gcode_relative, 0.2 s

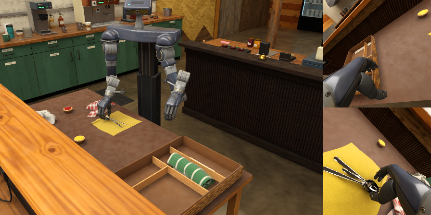R 371 -109 33, 2 0 -100, 98 -21 2, 40, tips 15 19 125, 24 74 125, 6 74 125, -10 39 64, -22 39 57. L 448 383 173, 0 0 -100, -98 18 0, 75, tips 16 -2 124, 21 -92 125, 4 -92 125, -12 -93 121, -28 -94 108. Base. Camera 1871 869 964, -84 -32 -44, -36 93 0

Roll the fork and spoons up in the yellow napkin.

T1 G91 G1 X0.0 Y0.0 Z0.0 A0.0 B0.0 C0.0 S40.3
T1 M100 (ring) 0.1 0.0 2.3
T1 M100 (little) 0.7 0.0 1.7
T2 G91 G1 X0.0 Y0.0 Z0.0 A0.0 B0.0 C0.0 S75.6
